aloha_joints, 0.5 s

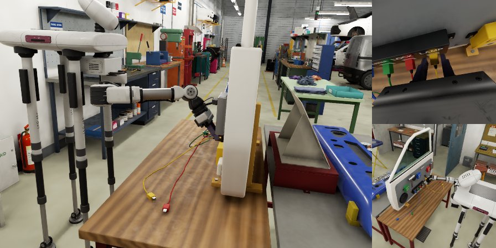R joints 78 97 -87 103 -100 59 31, 823 -228 151, 60 -2 -80, -2 -100 1, 32. Torso joints 501. Base. Camera 911 -1401 546, -18 94 -28, 98 20 4
[1.365, 1.702, -1.510, 1.792, -1.753, 1.031, 0.540, 0.29, 0.501, 0.000, 0.000, 0.000]

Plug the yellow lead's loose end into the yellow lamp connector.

[1.494, 1.730, -1.476, 1.872, -1.747, 1.062, 0.600, 0.29, 0.501, 0.000, 0.000, 0.000]
